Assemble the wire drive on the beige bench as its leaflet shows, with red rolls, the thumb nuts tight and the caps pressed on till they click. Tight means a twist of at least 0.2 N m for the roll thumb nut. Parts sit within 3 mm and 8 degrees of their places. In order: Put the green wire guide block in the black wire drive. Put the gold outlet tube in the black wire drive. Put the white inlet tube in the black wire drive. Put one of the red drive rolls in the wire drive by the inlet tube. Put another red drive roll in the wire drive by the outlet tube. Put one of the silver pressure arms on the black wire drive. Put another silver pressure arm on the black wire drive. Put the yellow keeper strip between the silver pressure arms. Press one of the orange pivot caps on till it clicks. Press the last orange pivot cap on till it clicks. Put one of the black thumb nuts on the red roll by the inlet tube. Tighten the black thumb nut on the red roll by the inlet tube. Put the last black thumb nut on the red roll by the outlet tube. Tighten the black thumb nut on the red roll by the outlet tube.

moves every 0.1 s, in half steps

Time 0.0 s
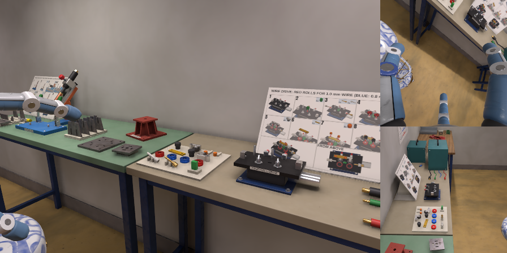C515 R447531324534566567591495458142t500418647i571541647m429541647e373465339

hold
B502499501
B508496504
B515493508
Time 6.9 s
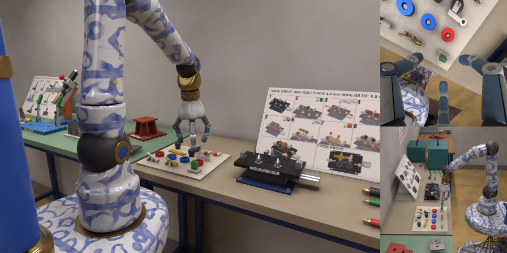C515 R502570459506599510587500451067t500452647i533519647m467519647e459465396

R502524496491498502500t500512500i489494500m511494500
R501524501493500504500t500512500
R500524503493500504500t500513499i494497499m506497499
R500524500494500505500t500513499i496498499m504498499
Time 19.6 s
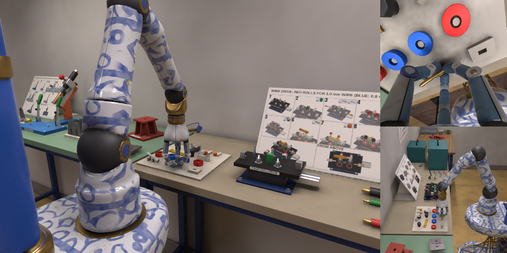C515 R487592469500600500496500400009t500486646i508504643m488509645e463471418

hold
R499498499
R500486500m513486490
R501470499501500499500
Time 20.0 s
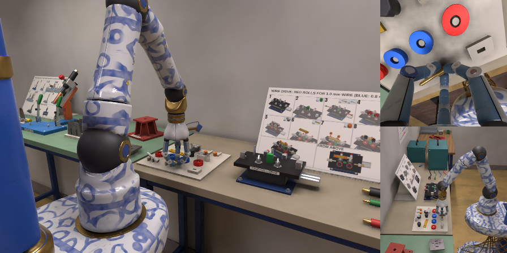C515 R487590469500600500496500400009t500486646i507504643m488509645e463471417

R512454495506500497500
R526444487509500495500
R556440476513500488500
R584444465519500483500
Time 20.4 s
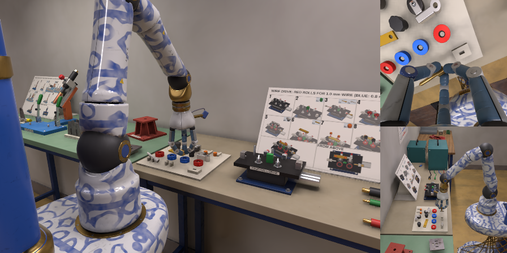C515 R497578465506599509496509400009t500486646i507504643m488509645e460467406

R598456457522500480500t500514492i490495494m514484489
R604466454521500478500t500516491i488494492m517483487
R607476454517502477500t500518489i485493490m519482484
R610482455514502477500t500519489i484492489m520481483
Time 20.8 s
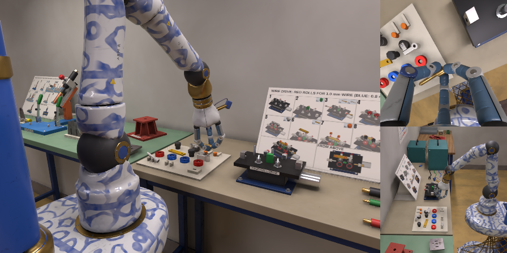C515 R520571455522595523499524403008t500486645i507504642m488509645e459464395

R610486455508502479500i485493490
R613488455501502483500
R614492456495502488500
R614494456490502492500
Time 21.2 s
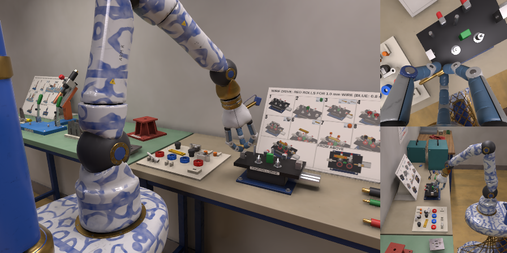C515 R545569445531592523500524403008t500486645i506503642m488508645e464465397

R611498456487504498500
R614500456483504502500i486493491m520480483
R614502459478502506500
R614506459475502509500
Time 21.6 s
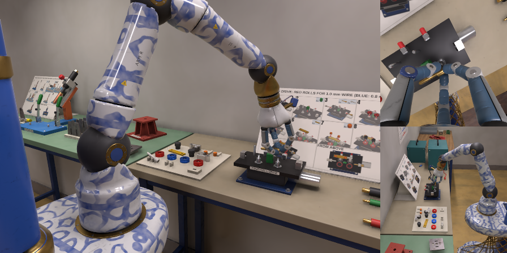C515 R566569436529595511498512401008t500486645i506503642m488508645e479471407

R614510459474504510500
R613516458475504511500i487494492m520479483
R603526461480504510500
R587534468484502509500
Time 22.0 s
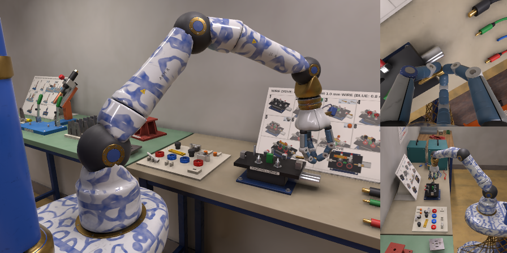C515 R593573425519598491495492400008t500486645i506503642m487508645e501487417

R552540480490500504500
R517540492t500520488i488494492m520479482
R500522500
Rt499517490i491496495m518480485
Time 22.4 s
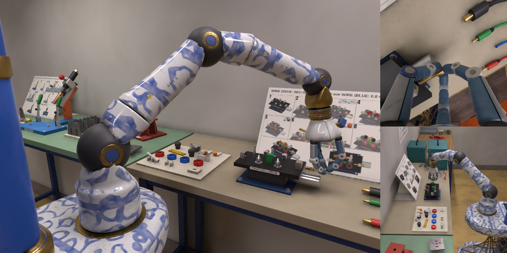C515 R597580424518598488495489401008t500486645i506503642m487508645e509495418

Rt499514492i496499498m513483488
Rm513482488
hold
R497498503501502501500
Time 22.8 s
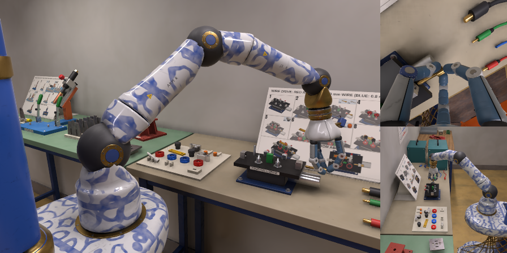C515 R597580424518598489495489401009t500486645i506504643m486507645e509495418

R493494504504502504500
R493496504e502496490
R493498504
R491500505
